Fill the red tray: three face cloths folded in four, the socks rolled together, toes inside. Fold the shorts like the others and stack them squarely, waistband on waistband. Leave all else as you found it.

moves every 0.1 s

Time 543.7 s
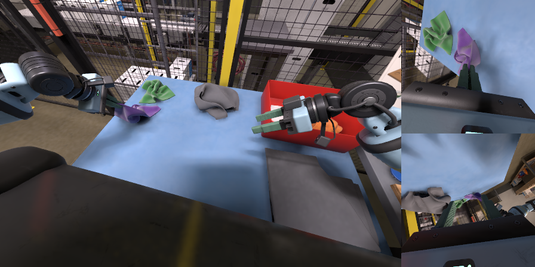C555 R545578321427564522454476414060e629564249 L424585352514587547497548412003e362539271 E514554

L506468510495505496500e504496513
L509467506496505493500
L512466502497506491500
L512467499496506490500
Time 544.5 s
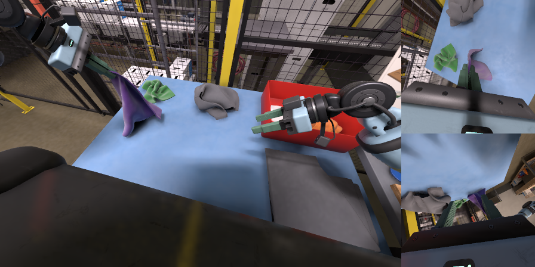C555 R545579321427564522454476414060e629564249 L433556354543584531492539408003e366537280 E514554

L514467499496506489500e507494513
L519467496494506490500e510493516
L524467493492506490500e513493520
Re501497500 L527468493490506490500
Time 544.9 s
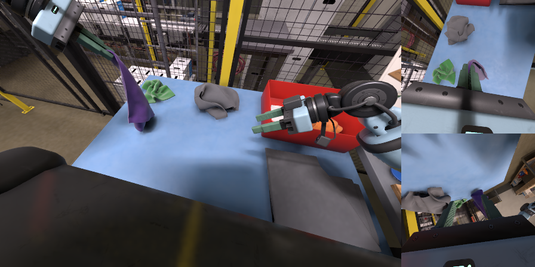C555 R545578321427564522454476414060e629564249 L441541353559579519488532406003e370534287 E514554

L528469492490506490500
L527468492491505490500
R499501501501499501497 L526470492491505491500
R495502504505497503500 L526480492492504494500
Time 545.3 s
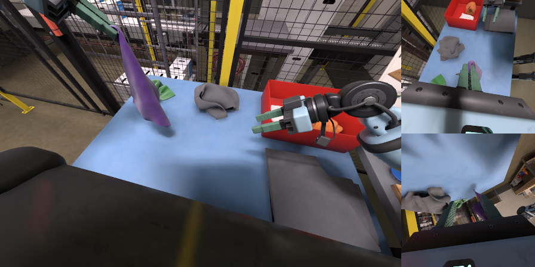C555 R545578321426564521455477414057e629563249 L453527349571571503484520403003e377531296 E514554

R492504508508494504500 L526491493493503496500
R490505510510493505500 L525496494494503497500
R489506511511494506496 L524496494494503498500
R489506510510494506500 L524496493494502498500e511495510
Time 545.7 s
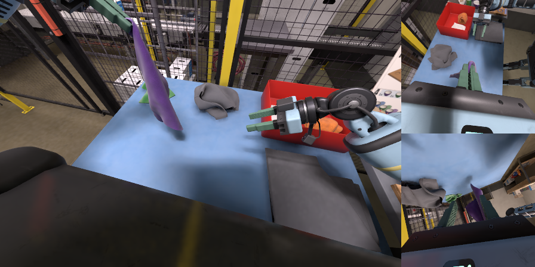C555 R541581325420555523465486407053e626569250 L465524346574567493481511403003e383530301 E514554

R490505510510494505497 L524496493494502498500
R490505510511493505500e489512504 L524495493495503498500
R490505509510494505500 L523496493495503498500
R494504506506497503500 L518503495496502500500
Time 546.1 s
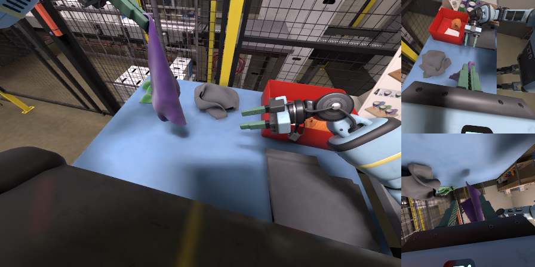C555 R537583329413545522475499403050e622575252 L475522343575564485477504403003e389528305 E514554

L513508497
L510508497499500502500
L510510497499500502500
L510510498499501502500
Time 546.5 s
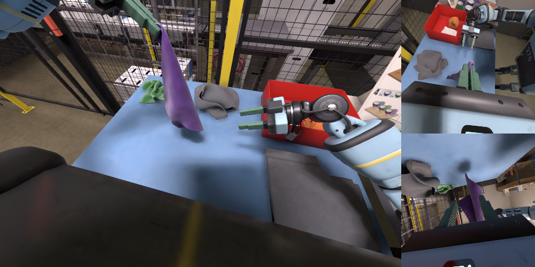C555 R536583330413544522475500403050e621576252 L480526342573566483477501403003e391529307 E514554

L510510498
L506510498500500502500
L503512499
L501513500500500501500
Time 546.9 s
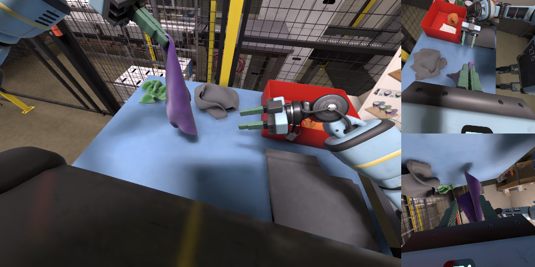C555 R536583330413544522475500403050e621576252 L483531341572568483476500403003e392531308 E514554

L501513500500500501500
L501513499500500502500
L501512499
L501508500500500501500
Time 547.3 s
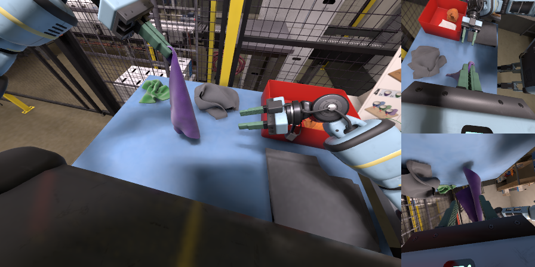C555 R536583330413544522475500403050e621576252 L484537341570569482476500403003e391533308 E514554

hold
hold
hold
hold
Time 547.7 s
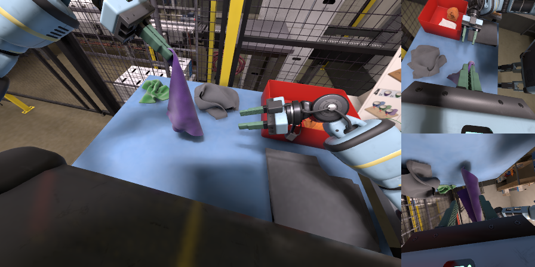C555 R536583330413544522475500403050e621576252 L484537341570569483476500403003e391533308 E514554

hold
hold
hold
hold
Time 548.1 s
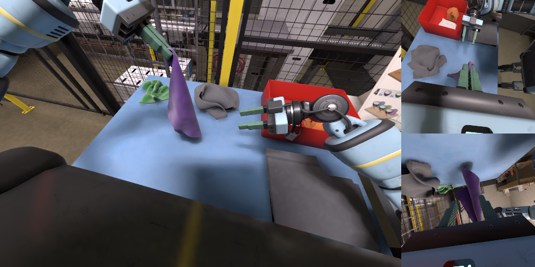C555 R536583330413544522475500403050e621576252 L484537341570569483476500403003e391533308 E514554

hold
hold
hold
hold
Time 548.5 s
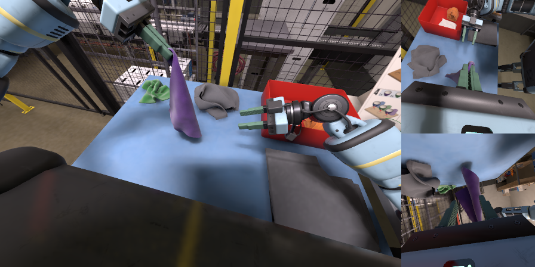C555 R536583330413544522475500403050e621576252 L484537341570569483476500403003e391533308 E514554

hold
hold
hold
hold
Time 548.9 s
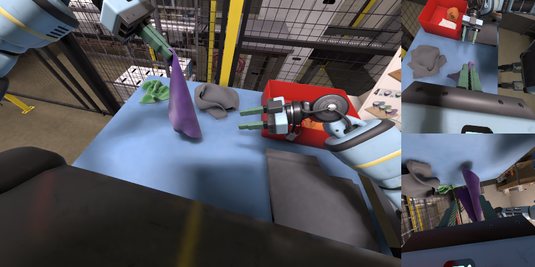C555 R536583330413544522475500403050e621576252 L484537341570569483476500403003e391533308 E514554

hold
hold
hold
hold
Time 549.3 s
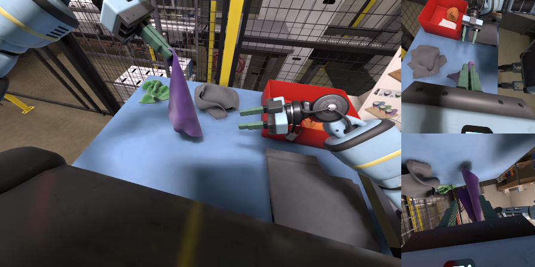C555 R536583330413544522475500403050e621576252 L484537341570569483476500403003e391533308 E514554

hold
hold
hold
L500496500504505498500
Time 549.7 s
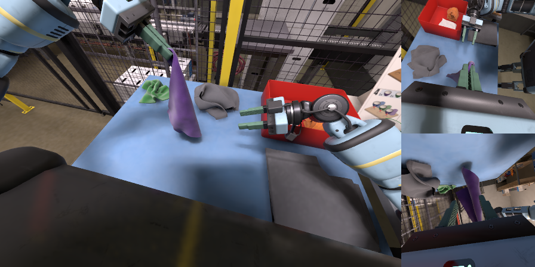C555 R536583330413544522475500403050e621576252 L484537341570569483476500403003e391533308 E514554

L500492500509509496500
L500490500511510496500
L500490500510510496500
L500491500510510496500
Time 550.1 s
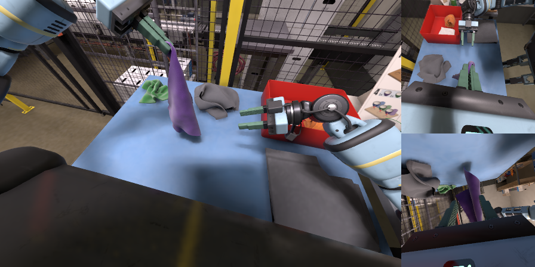C555 R536583330413544522475500403050e621576252 L484533341571568482463515409003e392533309 E514554

L500491500511510496500
R498500502500500501500 L500494500511510496500
R497500504 L500498500510510496500
R497501506500500501500 L500500500510509497500
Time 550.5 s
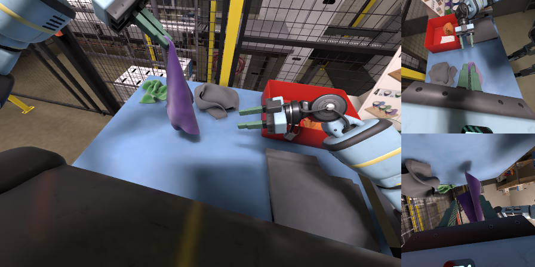C555 R535583330413543522475500403050e620576253 L484531341573566482451532419003e393534309 E514554

R497501506 L500500500510509497500e500499500
R497501505501500501500 L500500500510509497500
R497501505501500501497 L500499500510509497500
R497501505500500501500 L500500500510509497500
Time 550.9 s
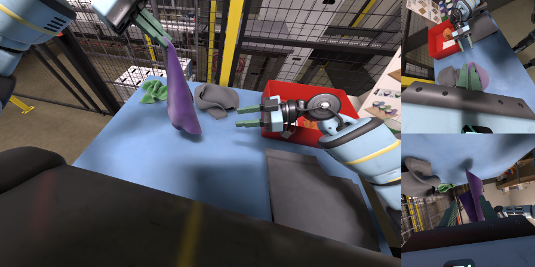C555 R534584333412542522475500403049e618577254 L484531341573566482442546433003e393535309 E514554

R496500506500500501500 L500500500510509497500
R496500506500500501500 L500500500510509497500
R497501505500500501500 L500499500511508497500
R497501505 L500499500510508497500
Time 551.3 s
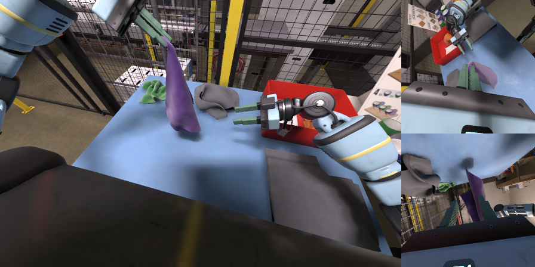C555 R533584335411540522476500403047e616577256 L484531341573566482436558449003e394536310 E514554

R497500505501500501500 L500499500510509497500
R497500505 L500500500510509497500
R497501505500500501497 L500500500510509497500
R497501506500500501497 L500499499510509497500
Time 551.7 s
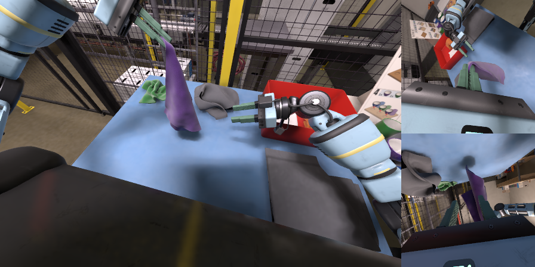C555 R531584338411539522476500403044e615578258 L484531341574565482433567468003e394538310 E514554

R497500506500500501500 L500499500510509497500e500501500
R497500505500500501500 L500500500510509497500
R497501505500500501500 L500500500510509497500
R498500503 L500503500509508497500
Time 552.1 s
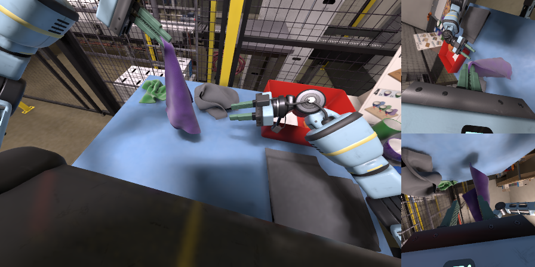C555 R530585340410538522476500403044e612579260 L484530341574565482433573488003e395538310 E514554

L500507500507506498500
L500508500506505498500
L500508500506505498500
L500508500507506498500
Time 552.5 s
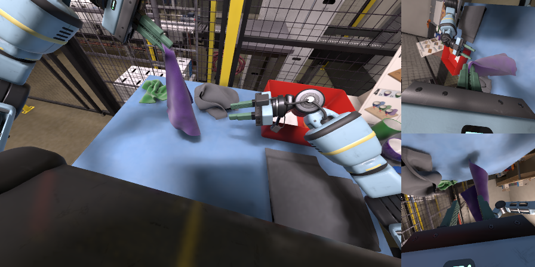C555 R530585340410538522476500403044e612579260 L484534341575564482435576501003e394541310 E514554

L500507500507506499500
L500508500506505499500
L500507500506505498500e497502498
L500504500
